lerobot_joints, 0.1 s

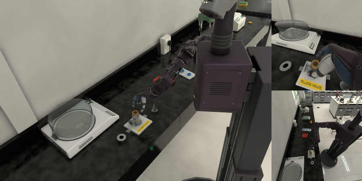R joints 20 64 -66 122 -8 -55 132, 413 -204 142, 32 45 -83, 81 -59 0, 34, tips 13 7 105, 13 71 105, 5 36 63, -8 33 55, -18 33 50. Torso joints 842. Base. Camera 169 693 970, 21 -77 -60, -98 -18 -10
{"j1.pos": 19.8, "j2.pos": 64.4, "j3.pos": -66.3, "j4.pos": 122.4, "j5.pos": -8.1, "j6.pos": -55.1, "j7.pos": 132.2, "grip.pos": 43, "thumb_x.pos": 12.9, "thumb_y.pos": 6.8, "thumb_z.pos": 104.9, "index_x.pos": 12.9, "index_y.pos": 71.5, "index_z.pos": 105.2, "middle_x.pos": 5.2, "middle_y.pos": 36.3, "middle_z.pos": 62.6, "ring_x.pos": -8.4, "ring_y.pos": 33.5, "ring_z.pos": 55.3, "little_x.pos": -18.0, "little_y.pos": 32.6, "little_z.pos": 50.2, "t1.pos": 841.8, "forward.pos": 0.0, "left.pos": 0.0, "turn_left.pos": 0.0}

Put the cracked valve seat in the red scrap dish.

{"j1.pos": 19.8, "j2.pos": 64.2, "j3.pos": -66.3, "j4.pos": 121.2, "j5.pos": -8.1, "j6.pos": -54.1, "j7.pos": 132.2, "grip.pos": 43, "thumb_x.pos": 12.9, "thumb_y.pos": 6.9, "thumb_z.pos": 104.9, "index_x.pos": 12.8, "index_y.pos": 71.0, "index_z.pos": 105.2, "middle_x.pos": 5.2, "middle_y.pos": 36.5, "middle_z.pos": 62.1, "ring_x.pos": -8.4, "ring_y.pos": 34.0, "ring_z.pos": 54.7, "little_x.pos": -18.0, "little_y.pos": 32.8, "little_z.pos": 50.1, "t1.pos": 841.8, "forward.pos": -0.1, "left.pos": 0.1, "turn_left.pos": 0.0}
